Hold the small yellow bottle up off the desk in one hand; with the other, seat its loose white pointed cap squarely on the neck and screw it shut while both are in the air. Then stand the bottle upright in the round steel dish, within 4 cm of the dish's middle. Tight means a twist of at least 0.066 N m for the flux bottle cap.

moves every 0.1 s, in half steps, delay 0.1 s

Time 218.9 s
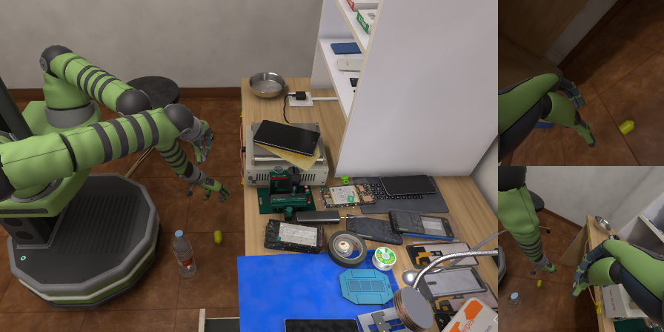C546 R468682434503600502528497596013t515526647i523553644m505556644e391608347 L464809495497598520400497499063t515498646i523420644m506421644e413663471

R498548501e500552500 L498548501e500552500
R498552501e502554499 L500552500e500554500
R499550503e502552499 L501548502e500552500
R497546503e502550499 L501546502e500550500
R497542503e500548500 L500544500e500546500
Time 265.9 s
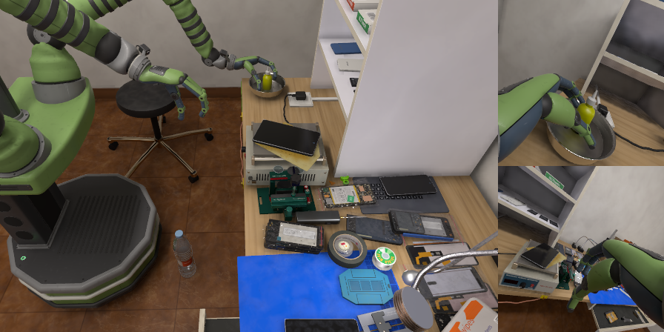C546 R465640432540591487586458472060t515503646i523578644m506578644e363538400 L520690554563546438423529443070t515501645i523416644m506417644e416593567

L464434559
L450424551e452434521
L441420536
L429420516
L425424505
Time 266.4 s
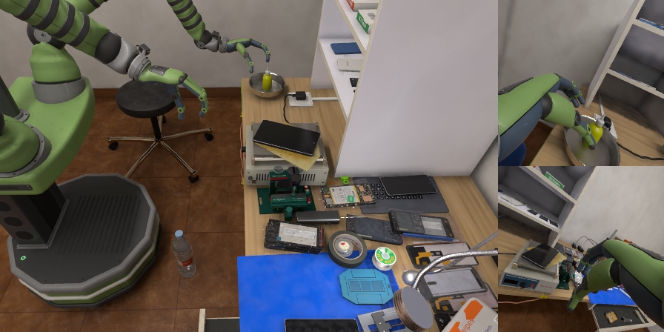C546 R465640432540591487586458472060t515503646i523578644m506578644e363537400 L510674565564546438423529443070t515501645i523416644m506417644e405578572

L428430496
L435440491
L452458489
L468474492
L483488495
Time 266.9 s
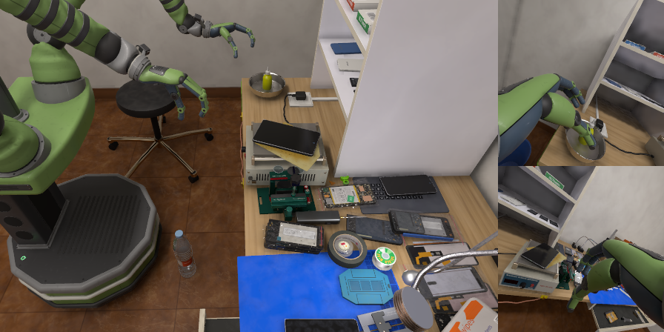C546 R465640432540591487586458472060t515503646i523578644m506578644e363537400 L497661564564546438423529443070t515501645i523416644m506417644e394566573

hold
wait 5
L497496499
hold
hold
hold
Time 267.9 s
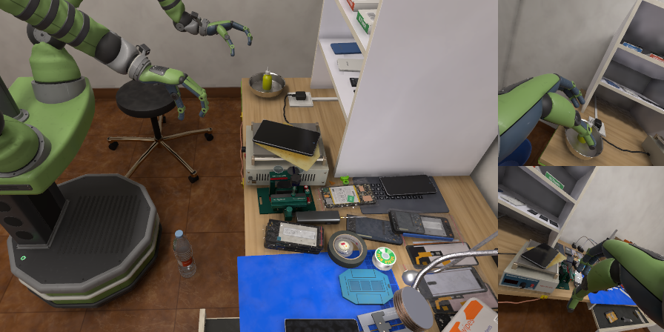C546 R465640432540591487586458472060t515503646i523578644m506578644e363537400 L495660564563546438423529443070t515501645i523416644m506417644e392564573

hold
hold
hold
hold
hold
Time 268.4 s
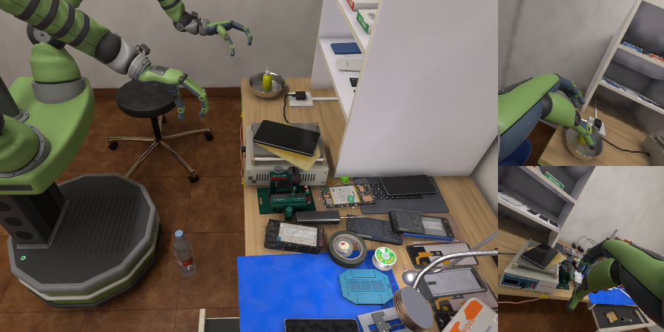C546 R465640432540591487586458472060t515503646i523578644m506578644e363537400 L495660564563546438423529443070t515501645i523416644m506417644e392564573

hold
hold
hold
hold
hold
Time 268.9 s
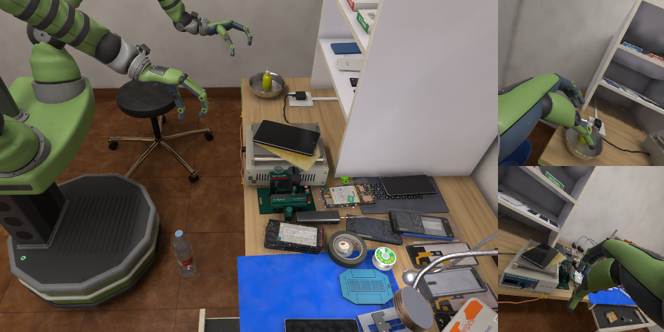C546 R465640432540591487586458472060t515503646i523578644m506578644e363537400 L495660564563546438423529443070t515501645i523416644m506417644e392564573

done
